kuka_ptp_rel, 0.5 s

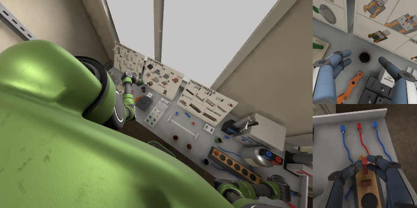R joints 57 11 69 20 -33 102, 372 -728 107, -11 -59 -80, -99 9 7, 8, tips 0 -13 146, 12 12 146, -12 11 145. L joints 45 15 71 47 -85 51, 537 524 134, 43 16 -89, 34 -94 0, 64, tips 0 41 146, 12 -40 147, -12 -39 147. Torso joints 785. Base. Camera 85 36 990, 37 26 -89, 57 -82 0

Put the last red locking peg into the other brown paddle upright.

R: PTP_REL {A1 -0.86, A2 -0.39, A3 -3.63, A4 2.52, A5 3.40, A6 -4.14}
R: GRIP(0.0)
L: GRIP(64.0)
